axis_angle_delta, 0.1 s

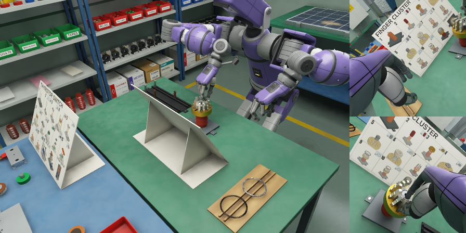R 429 6 154, 5 -1 -100, 100 1 5, 7, tips 15 33 124, 16 64 125, 7 45 63, -10 42 57. L 439 305 204, 1 0 -100, -90 43 -1, 33, tips 15 -22 124, 24 -71 125, 6 -71 125, -10 -40 66. Base. Camera 1175 740 794, -49 -65 -58, -76 64 -7

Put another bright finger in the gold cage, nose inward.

right position: 0.0 -0.1 1.1; rotation: 0.01 -0.01 -1.00 0.8; gripper: 1.0; thumb: 0.0 -0.4 0.0; index: 0.0 0.0 0.0; middle: 0.0 -0.2 0.7; ring: 0.0 -0.1 0.5
left position: 0.0 0.0 0.0; gripper: 3.4; thumb: 0.0 0.0 0.0; index: 0.0 0.0 0.0; middle: 0.0 0.0 0.0; ring: 0.0 0.0 0.0
base: 0.0 0.0 0.0
